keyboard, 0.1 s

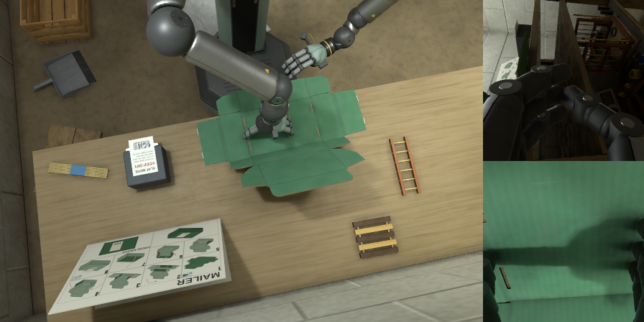R 92 1131 325, 1 100 -1, 98 0 21, 126, tips 0 -76 145, 23 74 147, 0 73 147, -23 73 147. L 175 1207 573, -85 13 -50, 11 99 7, 0, tips 0 8 144, 23 -2 146, 0 -6 147, -23 -2 146. Base. Camera 2009, 0 98 20, 100 0 0

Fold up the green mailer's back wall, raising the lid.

R> middle 0 1 0 L> a1
